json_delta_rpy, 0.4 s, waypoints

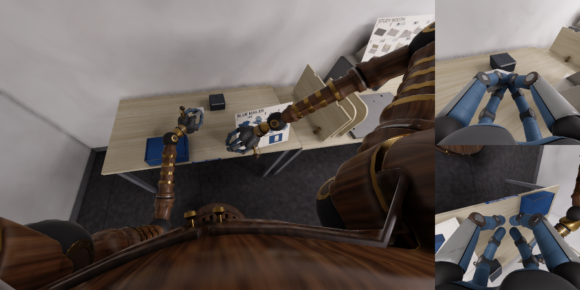R 479 -143 189, 8 64 -76, 69 52 51, 20, tips 0 -20 179, 19 0 178, 0 20 179, -19 0 179. L 746 9 196, 79 -56 -25, -17 -58 79, 1, tips 0 10 178, 11 0 178, 0 -11 178, -11 0 179. Base. Camera 102 -12 900, 49 -7 -87, -15 -99 0

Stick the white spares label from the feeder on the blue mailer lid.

{"right": {"position": {"x": 12.0, "y": 34.0, "z": -1.2}, "rotation": {"roll": -1.3, "pitch": -2.9, "yaw": 0.1}, "thumb": {"thumb_x": 0.0, "thumb_y": -0.2, "thumb_z": 0.1}, "index": {"index_x": 0.5, "index_y": 0.0, "index_z": 0.2}, "middle": {"middle_x": 0.0, "middle_y": 0.4, "middle_z": -0.4}, "ring": {"ring_x": -0.3, "ring_y": 0.1, "ring_z": 0.2}}, "left": {"position": {"x": -21.6, "y": 24.1, "z": 2.8}, "rotation": {"roll": -0.1, "pitch": 1.0, "yaw": 0.0}, "grip": 0.00, "thumb": {"thumb_x": 0.0, "thumb_y": -5.0, "thumb_z": -3.0}, "index": {"index_x": -9.9, "index_y": 0.1, "index_z": -5.0}, "middle": {"middle_x": 0.0, "middle_y": 10.0, "middle_z": -6.0}, "ring": {"ring_x": 10.0, "ring_y": -1.0, "ring_z": -6.0}}, "base": {"forward": 0.1, "left": 0.0, "turn_left": 0.0}}
